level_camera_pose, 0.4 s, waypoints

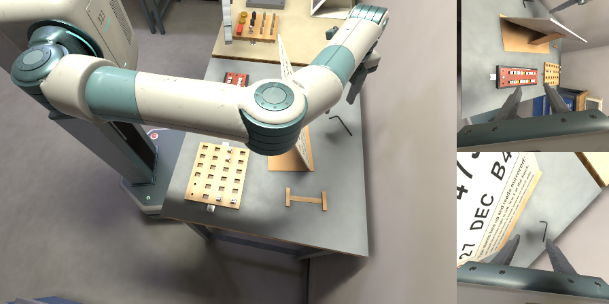R 307 604 462, 12 99 -6, 94 -9 34, 70. L -29 538 697, 4 70 -71, 4 -71 -70, 60. Base. Camera 1540, -5 89 45, 100 5 0
R577651366512599494594491534070 L493634424504570429504429430060 B500500500

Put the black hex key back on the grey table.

R574650365511599494594492534070 L493634424504570429504429430061
